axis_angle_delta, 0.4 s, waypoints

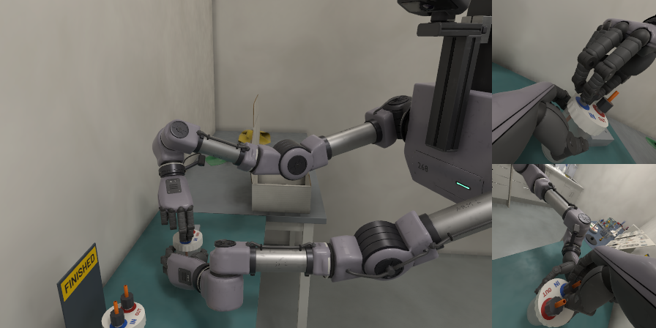R 667 -164 142, 0 0 -100, -2 100 0, 26, tips 15 26 125, 22 68 126, 5 67 125, -11 40 66, -27 37 60. L 659 -180 73, -27 -92 -28, -96 28 -1, 56, tips 15 -13 124, 24 -83 125, 5 -85 125, -14 -84 121, -34 -77 109. Base. Camera 732 624 594, -25 -91 -33, -96 27 0

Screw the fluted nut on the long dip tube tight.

right position: -0.1 0.0 0.1; rotation: 0.00 0.02 1.00 7.6; gripper: 2.6; thumb: 0.0 -0.1 -0.1; index: 0.0 0.0 0.0; middle: 0.0 0.0 0.0; ring: 0.0 0.0 0.0; little: 0.0 0.0 0.0
left position: -0.2 0.1 -0.5; rotation: 0.24 0.96 -0.14 0.6; gripper: 4.1; thumb: 0.7 -5.9 -2.7; index: -0.1 3.4 -0.8; middle: -0.1 2.1 -0.4; ring: -0.3 0.9 -0.1; little: 0.0 0.0 0.0
base: 0.0 0.0 0.0
